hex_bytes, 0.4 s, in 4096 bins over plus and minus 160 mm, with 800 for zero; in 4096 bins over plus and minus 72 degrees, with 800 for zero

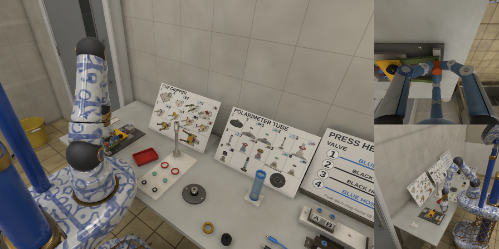R -416 760 904, -15 98 11, -91 -10 -40, 15, tips 0 -15 146, 14 8 145, -14 7 145. Base. Camera 1631, 1 57 82, 100 -2 0

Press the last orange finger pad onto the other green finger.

7DA80A8318047D47FBFFE800800800800800800800800800800800800
